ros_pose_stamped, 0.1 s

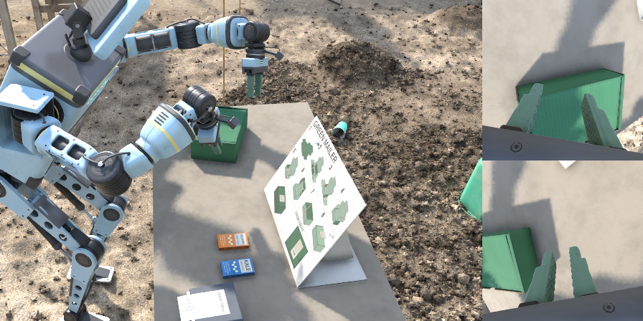R 605 -134 976, 15 35 -93, 8 -94 -34, 18. L 655 221 975, 5 -37 -93, -30 -89 34, 48. Base. Camera 934 -1534 1948, -15 80 -58, 98 19 1
right_pose: {position: {x: 0.6047, y: -0.1341, z: 0.9760}, orientation: {x: -0.981, y: -0.026, z: -0.083, w: 0.175}}
right_gripper: {position: 0.0183}
left_pose: {position: {x: 0.6549, y: 0.2214, z: 0.9747}, orientation: {x: 0.971, y: -0.144, z: 0.054, w: 0.183}}
left_gripper: {position: 0.0479}
base: {forward: 0.0000, left: 0.0000, turn_left: 0.000}

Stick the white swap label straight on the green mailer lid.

right_pose: {position: {x: 0.6032, y: -0.1332, z: 0.9768}, orientation: {x: -0.981, y: -0.027, z: -0.083, w: 0.175}}
left_pose: {position: {x: 0.6537, y: 0.2221, z: 0.9754}, orientation: {x: 0.971, y: -0.144, z: 0.055, w: 0.183}}
base: {forward: 0.0302, left: -0.0129, turn_left: -0.074}
